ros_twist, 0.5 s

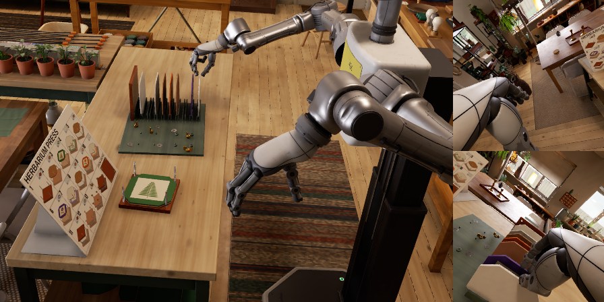R 563 -570 200, 20 0 -98, 98 2 20, 10, tips 16 38 134, 26 64 136, 7 64 136, -11 43 71. L 403 613 514, 0 0 -100, -97 -26 0, 104, tips 9 10 133, 25 -112 135, 6 -113 135, -11 -113 131. Base. Camera 507 1358 1107, -3 -83 -55, -100 0 6

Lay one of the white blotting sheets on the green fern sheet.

right_twist: {linear: {x: 0.003, y: 0.001, z: -0.051}, angular: {x: 0.01, y: -0.01, z: -0.02}}
right_gripper: {position: 0.010}
right_thumb: {thumb_x: 0.000, thumb_y: 0.000, thumb_z: 0.000}
right_index: {index_x: 0.000, index_y: 0.000, index_z: 0.000}
right_middle: {middle_x: 0.000, middle_y: 0.000, middle_z: 0.000}
right_ring: {ring_x: 0.000, ring_y: 0.000, ring_z: 0.000}
left_twist: {linear: {x: 0.000, y: 0.000, z: 0.000}, angular: {x: 0.00, y: 0.00, z: 0.00}}
left_gripper: {position: 0.104}
left_thumb: {thumb_x: 0.000, thumb_y: 0.000, thumb_z: 0.000}
left_index: {index_x: 0.000, index_y: 0.000, index_z: 0.000}
left_middle: {middle_x: 0.000, middle_y: 0.000, middle_z: 0.000}
left_ring: {ring_x: 0.000, ring_y: 0.000, ring_z: 0.000}
cmd_vel: {linear: {x: 0.000, y: 0.000}, angular: {z: 0.000}}
